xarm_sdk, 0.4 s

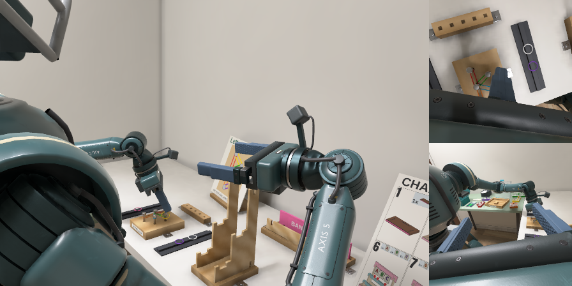R 391 -98 340, -32 95 -7, 94 32 9, 110. L 490 277 77, 37 -21 -91, -49 -87 0, 0. Base. Camera -9 -586 530, 59 77 -25, 80 -60 3
right.set_servo_cartesian([391.2, -97.8, 340.0, 126.7, -83.3, 162.0])
right.set_gripper_position(850)
left.set_servo_cartesian([490.1, 276.7, 77.1, 179.8, -25.1, -29.3])
left.set_gripper_position(0)
base.move(0.0, 0.0, 0.0)

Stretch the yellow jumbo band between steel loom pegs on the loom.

left.set_servo_cartesian([497.1, 292.7, 73.8, 179.7, -25.1, -29.2])
